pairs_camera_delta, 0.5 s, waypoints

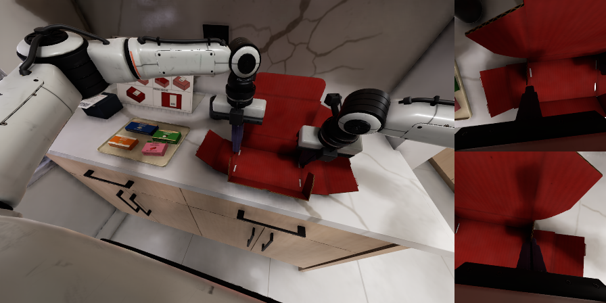R 254 28 501, 8 37 93, 97 18 -16, 2. L 31 -15 498, 0 67 74, 97 18 -16, 0. Base. Head 16 48. Camera 1346, 0 -67 -74

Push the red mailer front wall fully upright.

R: position x=-2 y=+13 z=+7 rotation rx=+8.5 ry=+1.8 rz=-2.0 grip=-2 | L: position x=-18 y=+21 z=-73 rotation rx=-0.3 ry=+1.1 rz=+1.0 grip=+1 | base forward=+0 left=+0 turn_left=+0.0
